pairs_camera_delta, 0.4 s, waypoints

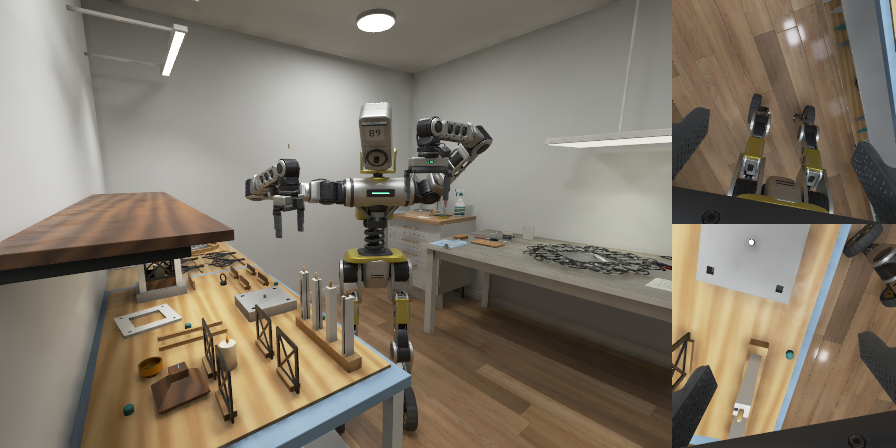R -155 24 1031, 1 99 17, 48 -15 87, 110. L 286 -86 959, 1 99 17, -100 1 -3, 110. Base. Camera 486, -1 -99 -17

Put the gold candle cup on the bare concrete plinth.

R: position x=-1 y=+0 z=+0 rotation rx=-0.1 ry=+0.0 rz=-0.1 | L: position x=-1 y=+0 z=+0 rotation rx=+0.0 ry=+0.0 rz=-0.1 | base forward=+36 left=+0 turn_left=+0.3
